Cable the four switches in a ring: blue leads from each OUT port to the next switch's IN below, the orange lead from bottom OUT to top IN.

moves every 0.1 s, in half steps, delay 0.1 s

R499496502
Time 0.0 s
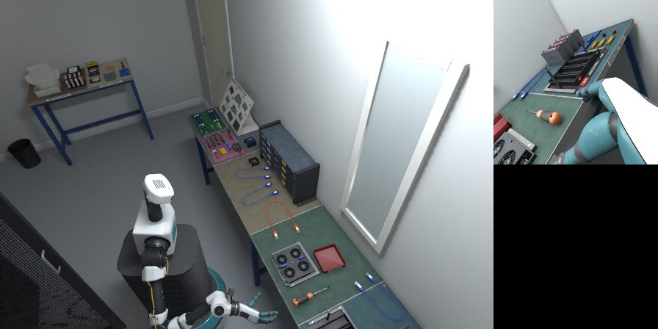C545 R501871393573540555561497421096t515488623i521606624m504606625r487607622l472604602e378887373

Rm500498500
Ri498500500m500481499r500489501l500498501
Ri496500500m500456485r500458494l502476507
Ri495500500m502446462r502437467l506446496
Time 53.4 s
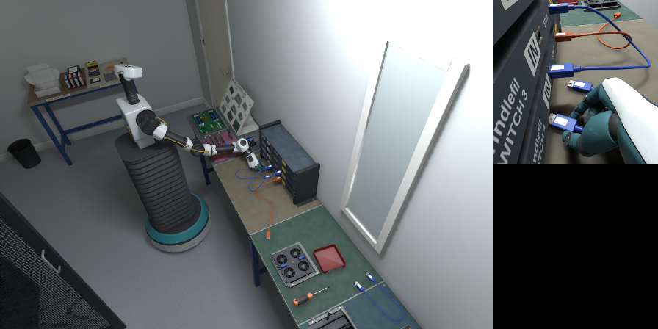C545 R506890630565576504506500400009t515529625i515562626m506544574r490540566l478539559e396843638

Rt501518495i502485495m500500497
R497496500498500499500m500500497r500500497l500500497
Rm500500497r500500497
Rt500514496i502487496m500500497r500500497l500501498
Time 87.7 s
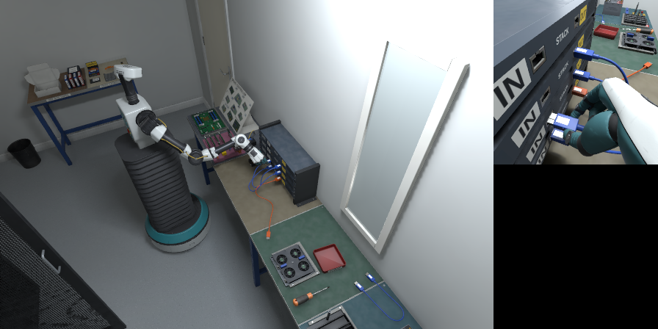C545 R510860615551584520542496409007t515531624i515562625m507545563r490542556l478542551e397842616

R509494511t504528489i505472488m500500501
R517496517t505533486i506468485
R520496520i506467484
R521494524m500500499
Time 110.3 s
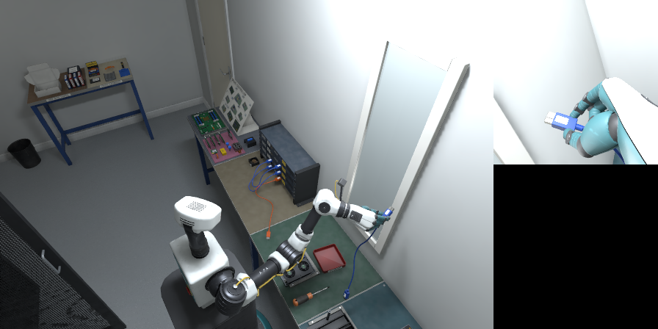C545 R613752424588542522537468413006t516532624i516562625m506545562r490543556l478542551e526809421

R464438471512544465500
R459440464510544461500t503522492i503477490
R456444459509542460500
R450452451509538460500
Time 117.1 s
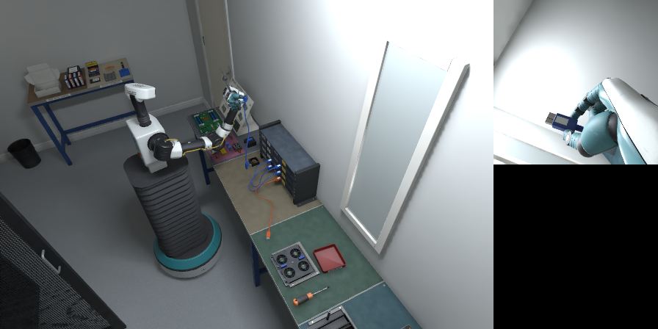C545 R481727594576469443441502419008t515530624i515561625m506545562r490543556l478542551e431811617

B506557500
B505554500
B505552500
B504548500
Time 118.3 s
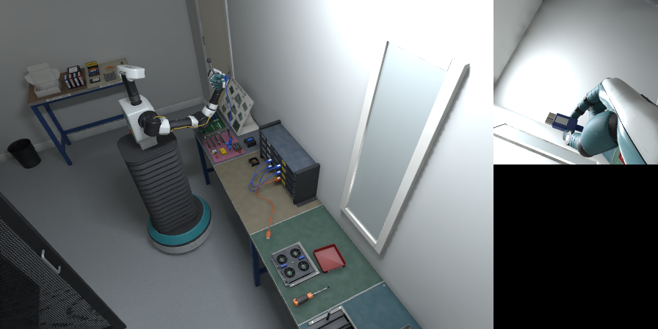C545 R456727647576469443441502419008t515530624i515561625m506545562r490543556l478542551e406811669

B502513500
B501509500
hold
hold
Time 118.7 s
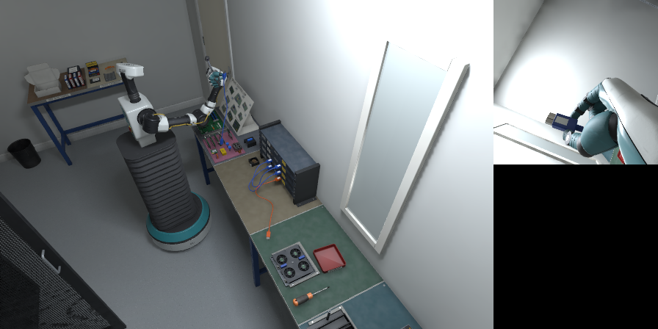C545 R453727652576469443441502419008t515530624i515561625m506545562r490543556l478542551e404811675

hold
hold
R495496503
hold
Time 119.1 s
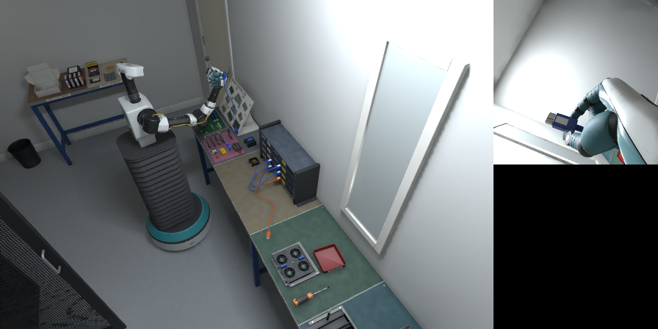C545 R453727652576469443441502419008t515530624i515561625m506545562r490543556l478542551e403811675

hold
hold
hold
hold
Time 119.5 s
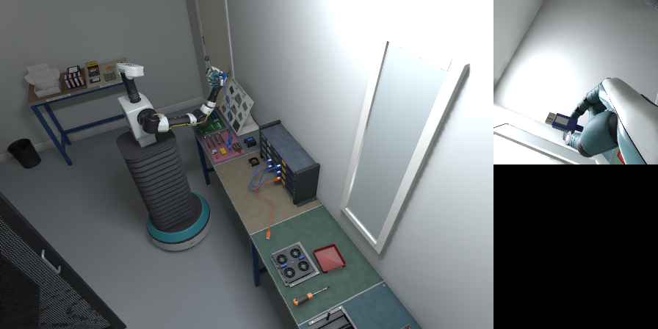C545 R453727653576469443441502419008t515530624i515561625m506545562r490543556l478542551e403811676

hold
hold
hold
hold
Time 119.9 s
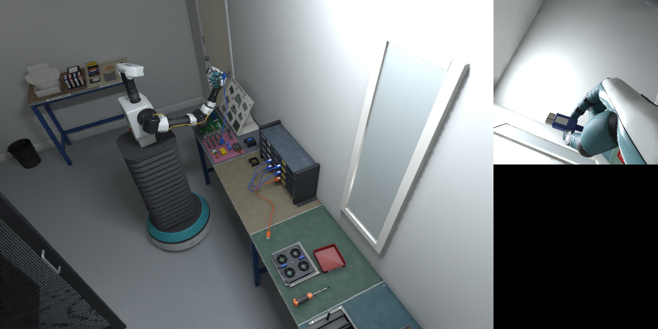C545 R453727652576469443441502419008t515530624i515561625m506545562r490543556l478542551e403811675

hold
hold
hold
hold
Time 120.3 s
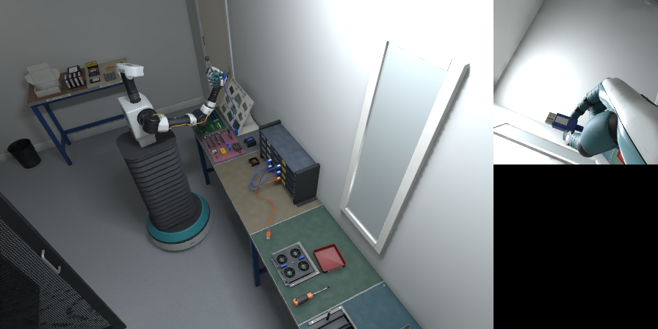C545 R453727652576469443441502419008t515530624i515561625m506545562r490543556l478542551e403811675

hold
hold
hold
hold
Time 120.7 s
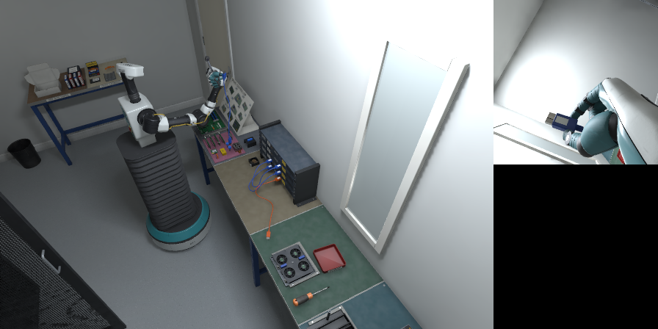C545 R453727652576469443441502419008t515530624i515561625m506545562r490543556l478542551e403811675

hold
hold
hold
hold
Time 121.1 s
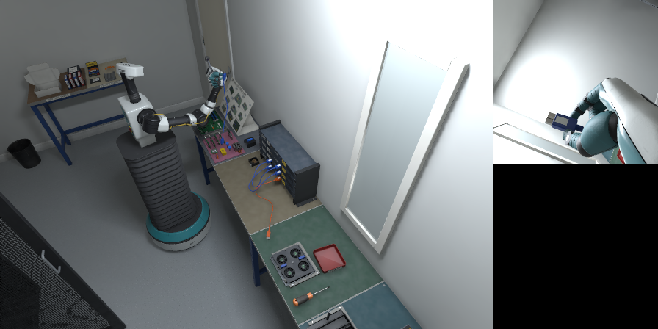C545 R453727652576469443441502419008t515530624i515561625m506545562r490543556l478542551e403811675

hold
hold
hold
hold
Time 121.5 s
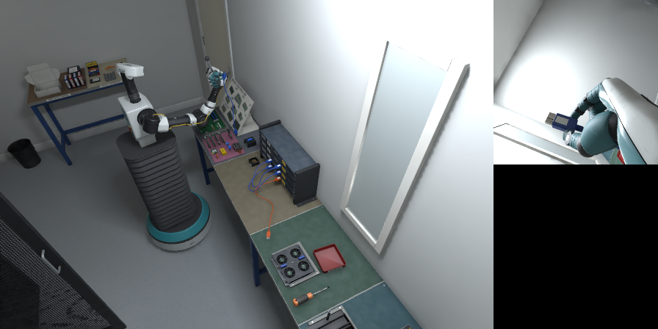C545 R453727652576469443441502419008t515530624i515561625m506545562r490543556l478542551e403811675

hold
hold
hold
hold
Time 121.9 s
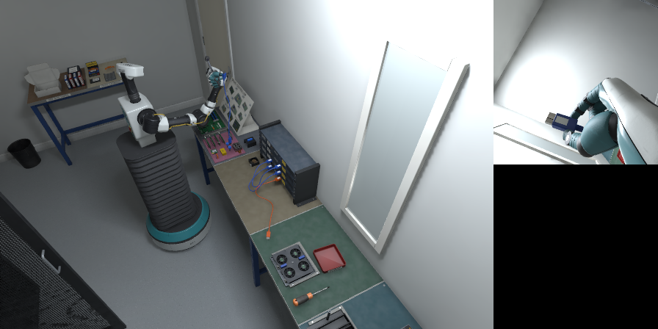C545 R453727652576469443441502419008t515530624i515561625m506545562r490543556l478542551e403811675

hold
hold
hold
hold
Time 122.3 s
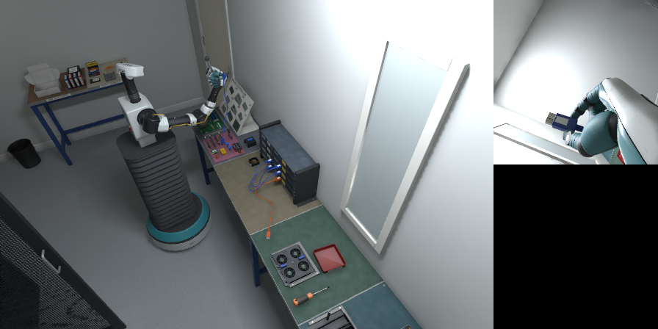C545 R453727652576469443441502419008t515530624i515561625m506545562r490543556l478542551e403811675

hold
hold
hold
hold
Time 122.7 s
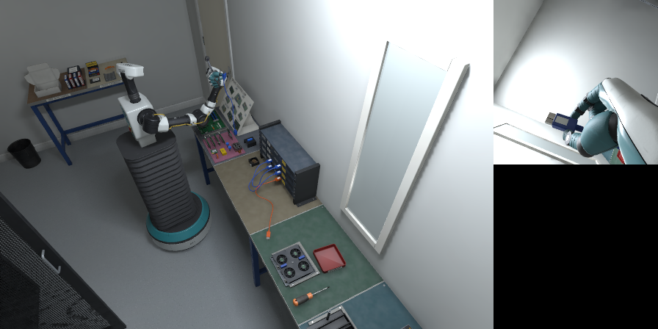C545 R453727652576469443441502419008t515530624i515561625m506545562r490543556l478542551e403811675

hold
hold
hold
hold
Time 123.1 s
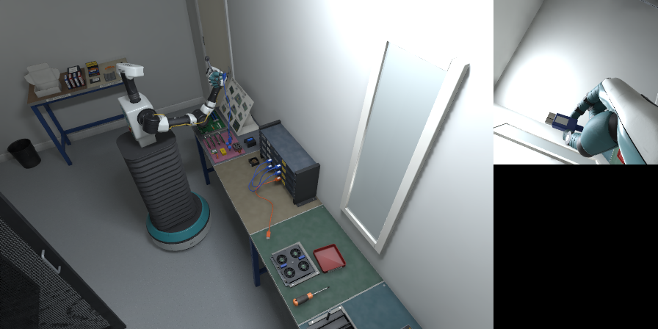C545 R453727652576469443441502419008t515530624i515561625m506545562r490543556l478542551e403811675

hold
hold
hold
hold
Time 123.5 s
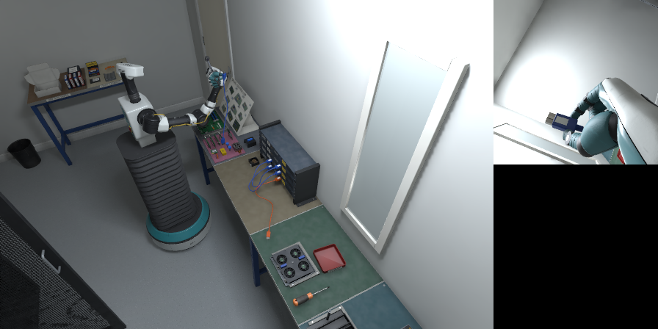C545 R453727652576469443441502419008t515530624i515561625m506545562r490543556l478542551e403811675

hold
hold
hold
hold
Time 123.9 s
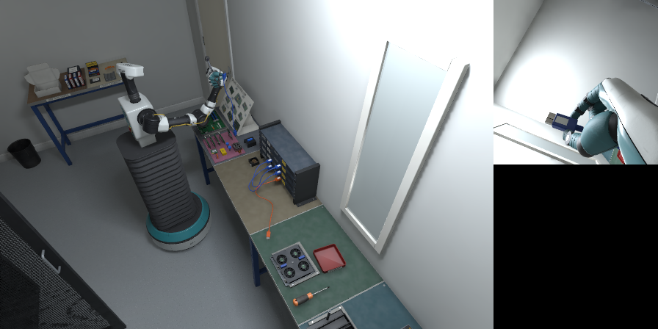C545 R453727652576469443441502419008t515530624i515561625m506545562r490543556l478542551e403811675

hold
hold
hold
hold
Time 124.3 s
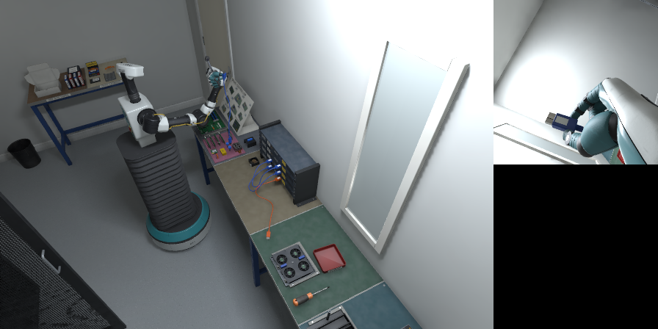C545 R453727652576469443441502419008t515530624i515561625m506545562r490543556l478542551e403811675

hold
hold
hold
hold
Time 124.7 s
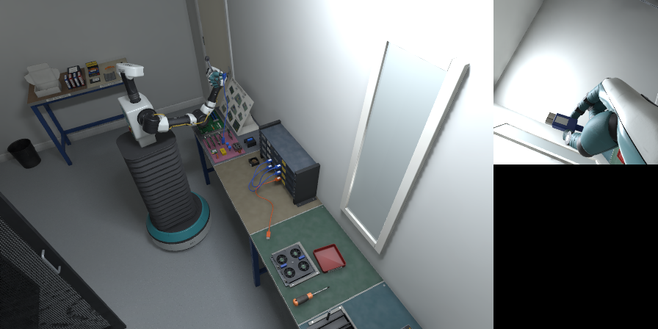C545 R453727652576469443441502419008t515530624i515561625m506545562r490543556l478542551e403811675

hold
hold
hold
hold
